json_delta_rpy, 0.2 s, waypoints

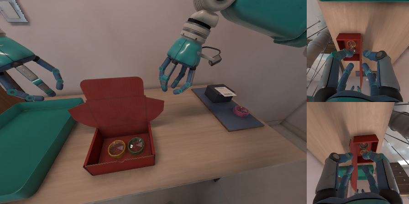R 390 -190 1046, 10 29 -95, -44 87 22, 34, tips 0 -24 123, 24 0 123, 0 24 123, -24 0 123. L 489 135 1051, -8 -29 -95, 85 48 -22, 35, tips 0 25 124, 24 0 123, 0 -24 123, -24 0 123. Base. Head -23 38. Camera 156 -34 1200, 73 -31 -61, -39 -92 0

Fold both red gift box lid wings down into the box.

{"right": {"position": {"x": 20.6, "y": -1.9, "z": -19.4}, "rotation": {"roll": 0.2, "pitch": -0.6, "yaw": 5.0}, "thumb": {"thumb_x": 0.0, "thumb_y": 0.0, "thumb_z": 0.3}, "index": {"index_x": 0.3, "index_y": 0.0, "index_z": 0.1}, "middle": {"middle_x": 0.0, "middle_y": 0.3, "middle_z": 0.1}, "ring": {"ring_x": 0.2, "ring_y": 0.0, "ring_z": 0.2}}, "left": {"position": {"x": 10.4, "y": -8.4, "z": -24.5}, "rotation": {"roll": 0.1, "pitch": -0.1, "yaw": 0.0}, "thumb": {"thumb_x": 0.0, "thumb_y": -0.1, "thumb_z": 0.0}, "index": {"index_x": 0.4, "index_y": 0.0, "index_z": 0.1}, "middle": {"middle_x": 0.0, "middle_y": -0.4, "middle_z": 0.1}, "ring": {"ring_x": -0.3, "ring_y": 0.0, "ring_z": 0.1}}}
